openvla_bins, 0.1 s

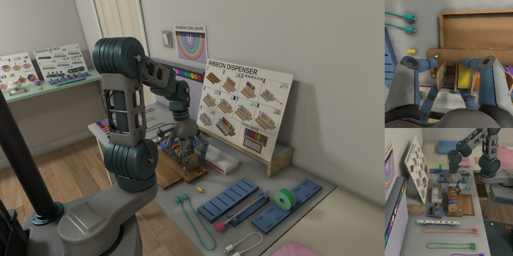R -11 109 962, 17 92 37, 15 -39 91, 82, tips 0 -49 157, 52 0 157, 0 51 157, -49 0 157. Base. Camera 605, -9 -88 -46

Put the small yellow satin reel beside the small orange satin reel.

128 128 128 128 128 128 126 128 128 128 128 128 128 128 128 128 128 128 128 128 128 128
